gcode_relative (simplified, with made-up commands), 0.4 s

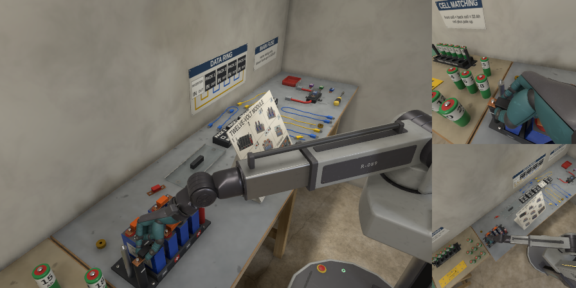R 576 586 123, -10 61 -79, 100 6 -8, 4, tips 16 30 122, 16 65 123, 7 33 70, -8 29 64, -17 31 56. Base. Camera 164 862 762, 46 -69 -55, -83 -55 0

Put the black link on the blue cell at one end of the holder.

G91 G1 X-0.2 Y-0.4 Z-0.1 A0.0 B0.0 C0.0 S8.5
M100 (thumb) -0.2 -5.4 0.2
M100 (index) -0.1 3.2 0.2
M100 (middle) 0.1 0.9 1.5
M100 (ring) -0.4 -0.3 1.4
